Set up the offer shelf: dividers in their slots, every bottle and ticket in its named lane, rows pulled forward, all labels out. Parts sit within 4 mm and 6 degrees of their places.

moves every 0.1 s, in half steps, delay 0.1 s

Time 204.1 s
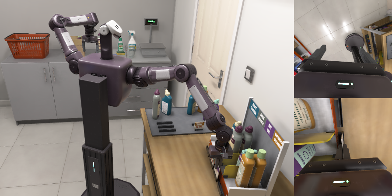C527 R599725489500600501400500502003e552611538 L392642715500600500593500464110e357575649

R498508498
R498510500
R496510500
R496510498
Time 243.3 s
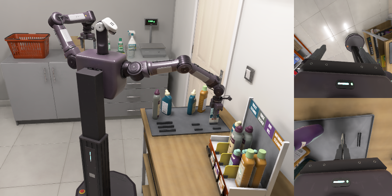C527 R629726622500600500516500401003e559622604 L382642739500600500593500463110e346576672

R483474476500514500500
R478486462500522500500
R471492451500530500500
R466494447500534500500e488490445
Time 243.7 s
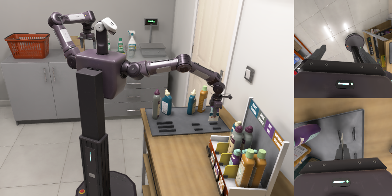C527 R626721616500600501502501400003e558618597 L382642739500600500593500463110e346576672

R462492446500536500500e482480448
R462488446500536500500
R460490446498536500500
R462492444498536500500
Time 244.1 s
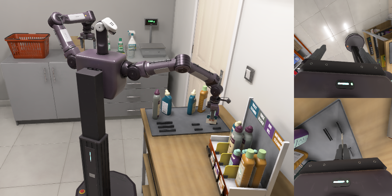C527 R618720605500600501475501403003e554614584 L382642739500600500593500463110e346576672

R462494444500536500500
R462494444500536500500
R461494442500536500500
R464492444500536500500
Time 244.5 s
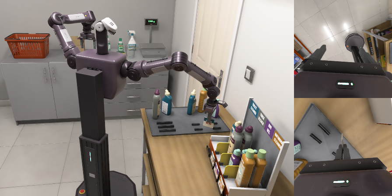C527 R610719593501600500449500414003e548608575 L382642739500600500593500463110e346576672

R464492446500536500500
R464494444500536500500
R464494444500536500500
R468494443500536500500
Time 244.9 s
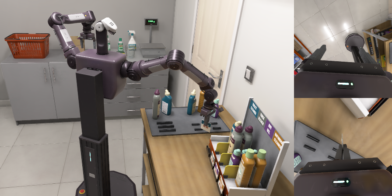C527 R603718580501600500427500431003e542604568 L382642739500600500593500463110e346576672

R471494441500536500500
R473496439500536500500
R479496436500534500500
R489498433500536500500
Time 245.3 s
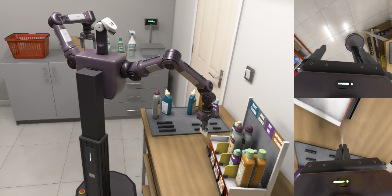C527 R597717567500600500411500454003e536602562 L382642739500600500593500463110e346575673

R496500430500536500500
R502502429500536500500
R508506429500536500500
R511508432500534500500
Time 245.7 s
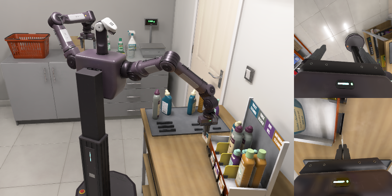C527 R597718552500600500402500480003e533603558 L382642739500600500593500463110e346575673

R511510438500530500500
R509508453500522500500
R507504471500514498500
R502500484498508498500
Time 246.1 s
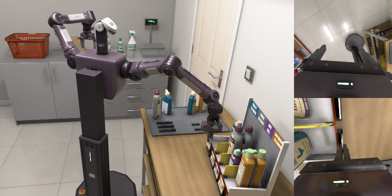C527 R600720540500600500400500500003e535609556 L382642739500600500593500463110e346575673

hold
hold
hold
hold
hold
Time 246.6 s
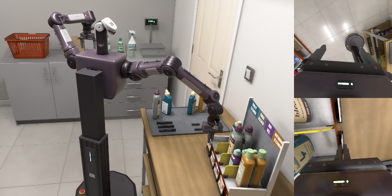C527 R600720539500600499400500503003e535609556 L382642739500600500593500463110e346576673

hold
R498500498
hold
hold
R498498500
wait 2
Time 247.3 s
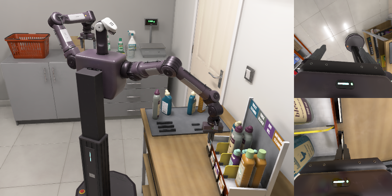C527 R601721539500600499400500503003e536610556 L382642739500600500593500463110e346576673

R498504498
R498508498
R498510500502500500500
R498510500
R498510498
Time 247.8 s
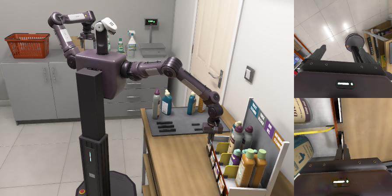C527 R601722539500600500400500503003e536611556 L382642739500600500593500463110e346576673

R498508498
R498508500
R498510500
R496510500
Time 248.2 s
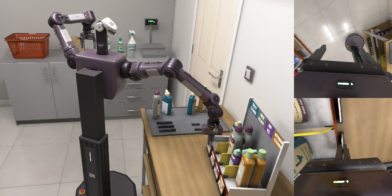C527 R601725539500600500400500503003e537612556 L382642739500600500593500463110e346575673

R496510500
R496510500
R496510500
R496510500
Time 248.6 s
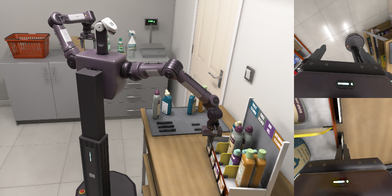C527 R601727539500600500400500503003e538614556 L382642739500600500593500463110e346576673

R498506500
hold
hold
R500500498500500500500
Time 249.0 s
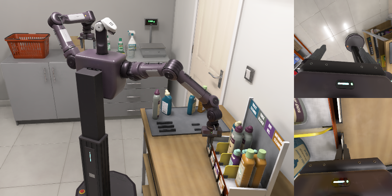C527 R601728539500600499400501503003e538614556 L382642739500600500593500463110e346575673

hold
hold
hold
hold
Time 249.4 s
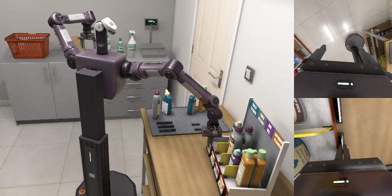C527 R601728539500600499400500503003e538614557 L382642739500600500593500463110e346575673

R498498498
hold
hold
hold
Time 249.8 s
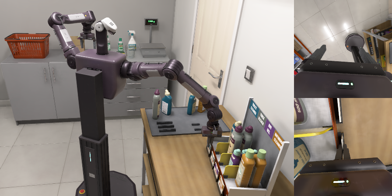C527 R601728539500600499400500503003e538614556 L382642739500600500593500463110e346575673

R498498498500500500510
hold
hold
hold
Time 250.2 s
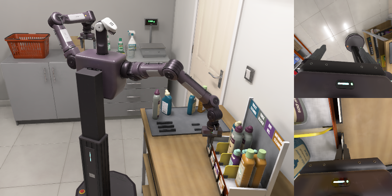C527 R601728539500600499400500503003e538614557 L382642739500600500593500463110e346575673

hold
hold
R496496500
R496486500502500500500
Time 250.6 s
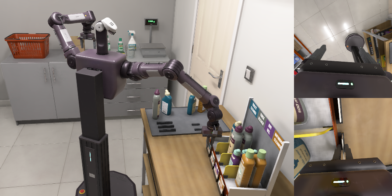C527 R601728539500600499400500503013e538614556 L382642739500600500593500463110e346576673

R496472500
R496456500
R498448502498498498500
R501454512496494498500
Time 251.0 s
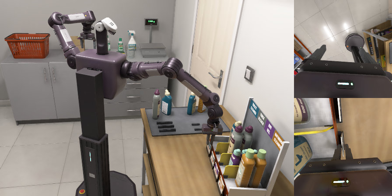C527 R601723539500600500400500503013e536611556 L382642739500600500593500463110e346576673

R507464527496488500500
R513472547494480501500
R519478566494472501500
R523480580494466501500
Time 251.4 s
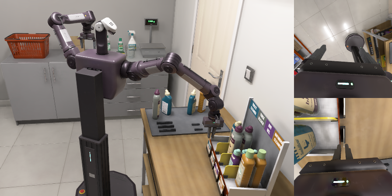C527 R603714545501600496400501493013e536605559 L382642739500600500593500463110e346575673

R525480586496462498500
R524480588496462498500
R526480588496464498500
R526480588498464498500
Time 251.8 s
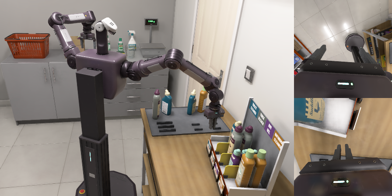C527 R609710564503600492406500466013e539602566 L382642739500600500593500463110e346575673

R526482588498462498500
R528482588498462496500
R528480589498464496500
R528480590498464498500
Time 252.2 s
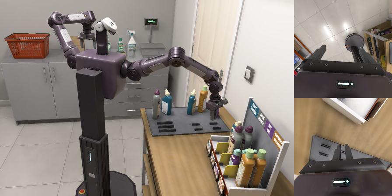C527 R615706584507599491419500441013e544601574 L382642739500600500593500463110e346576672

R526480588498462498500
R528480590498462496500
R528480590498464496500
R528480590500464496500
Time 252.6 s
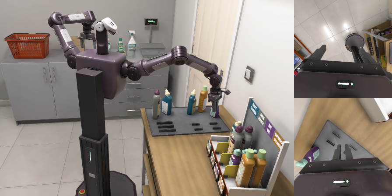C527 R621703602510599491437500423013e549602584 L382642739500600500593500463110e346576672

R528480590500464496500
R528480590499462494500
R528480589500462496500
R528478588500462496500
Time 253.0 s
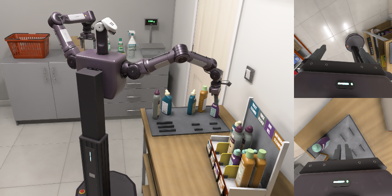C527 R629699624516599494464500407013e552603597 L382642739500600500593500463110e346576672

R525482586500464496500
R522484574500470496500
R516486559502476496500
R510490539502482496500
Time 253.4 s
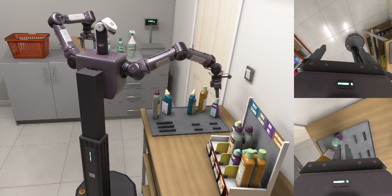C527 R635695643519598497490499400013e553604612 L382642739500600500593500463110e346576672

R504492520502490498500
R501494508
R498496500500498500500
hold
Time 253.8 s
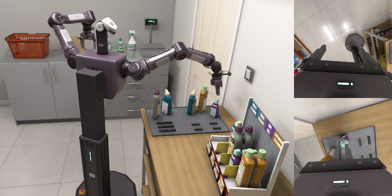C527 R637694649521598500499500400013e553605616 L382642739500600500593500463110e346576672

hold
hold
hold
R495496494
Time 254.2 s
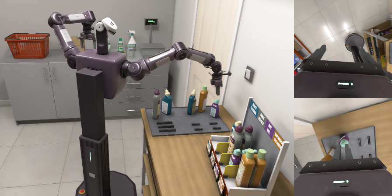C527 R637694650520598500500500400013e553605617 L382642739500600500593500463110e346576672

hold
R496496496
hold
hold
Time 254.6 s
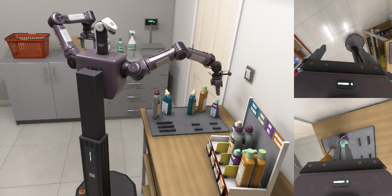C527 R637694649520598500500500400013e553605616 L382642739500600500593500463110e346576672

R496498498500500500540
R496498498500500500540
R496498498500502500540
R498496498500500500540
R498496498500500498540
R496496498500500498530
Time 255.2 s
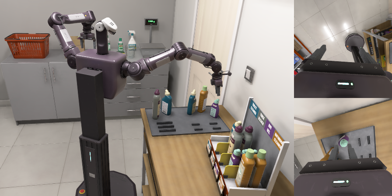C527 R637694649520598500499500400037e553605616 L382642739500600500593500463110e346576672

hold
hold
R498502498
R498512496
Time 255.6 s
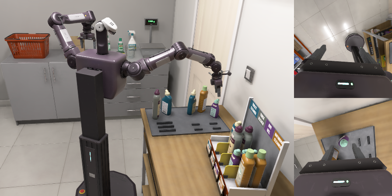C527 R637694649521598500499500400060e553605616 L382642739500600500593500463110e346576672

R496524496
R496538496
R498546498
R498546498
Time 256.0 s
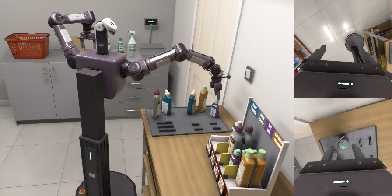C527 R637701649521598499499500400060e554607616 L382642739500600500593500463110e346576672

R496538498
R496528498
R496518498
hold
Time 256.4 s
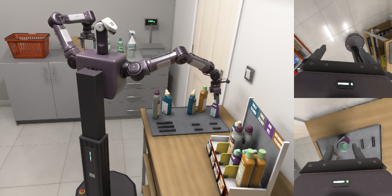C527 R637709649521598499499500400060e556612617 L382642739500600500593500463110e346576672

hold
R496496498502500500470
hold
hold
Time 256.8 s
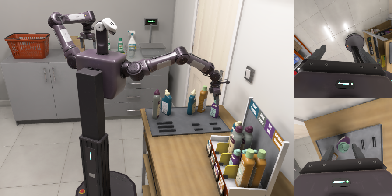C527 R637710649521598500499500400060e556612616 L382642739500600500593500463110e346576672

hold
hold
hold
hold
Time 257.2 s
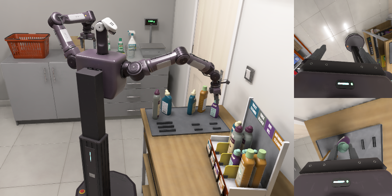C527 R637710649521598500499500400034e556612616 L382642739500600500593500463110e346576672

hold
R496498498500500500496
R496490498
R496478498
R498462498
R495452494
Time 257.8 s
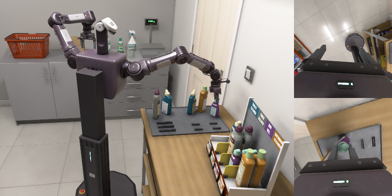C527 R637707649520598500499500400033e556611616 L382642739500600500593500463110e346576672

R492456481500504498500
R486468461498506498500
R481476438500508500500
R477480416500512500500
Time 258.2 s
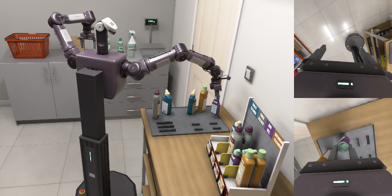C527 R636700643521598499497500400033e554606612 L382642739500600500593500463110e346576672

R473484404500512500500
R471482403500512500500
R469480403500514500500e477476438
R469480403500514500500
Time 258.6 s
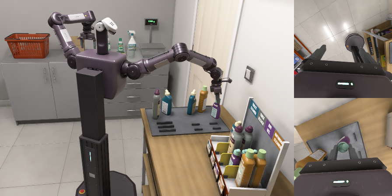C527 R630696622521598498487500401033e551601595 L382642739500600500593500463110e346576672

R471478405500512500500
R471480405500512500500
R474482408500512500500
R475484416500512500500
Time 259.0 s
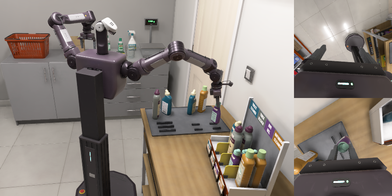C527 R625693601521598496477501403033e544595582 L382642739500600500593500463110e346576672

R481486438498508500500
R486490461498504500500
R492494481
R495496494500502500500
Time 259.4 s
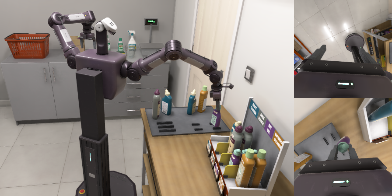C527 R621691589520598494472500404033e539593576 L382642739500600500593500463110e346576672

R498496500
hold
hold
R496490496e502492504 L496494496e502492502
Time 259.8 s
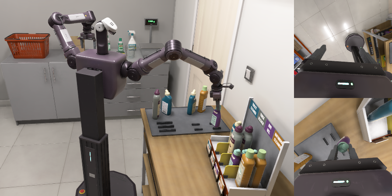C527 R622691589520598494471500404033e538592576 L382642739500600500593500463110e346576672

R496476498e502478504 L496480498e504478502
R498460500e502464504 L496462498e506464503
R498450500e500458504 L496452498e508456501
R496446498e498456502 L496450498e508454501
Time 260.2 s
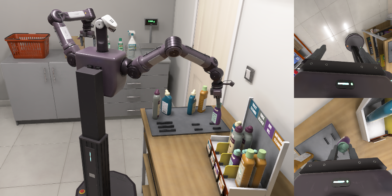C527 R621686589520598494471500404033e538588576 L382637739500600500593500463110e347571672

R496452496e500458502 L496456498e504458504
R496458498e502462502 L496462498e502460504
R496468498e506466501 L496470498e499464506
Re508480501 Le497478506
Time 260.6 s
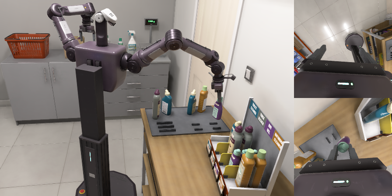C527 R621675589520598494471500404033e538578576 L382626739500600500593500463110e347562672

L498498498
hold
R498494498
hold
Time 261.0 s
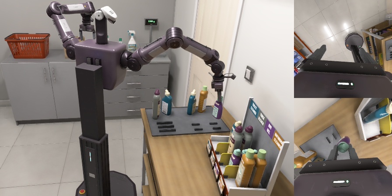C527 R621675589520598494472500404033e538576576 L382625739500600500593500463110e346559672

R496494498
B493496500
B482488500
B474483501
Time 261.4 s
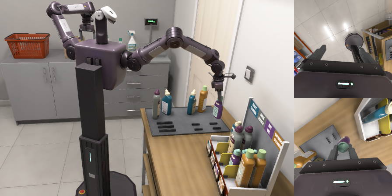C527 R622674588520598494472500404033e538576575 L382626738500600499593500463110e347559671

B476484501
B486490500
hold
hold
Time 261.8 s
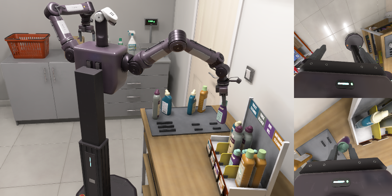C527 R625675573520598495471501404033e541576564 L385623723500600501593501463110e348559659

hold
hold
hold
hold
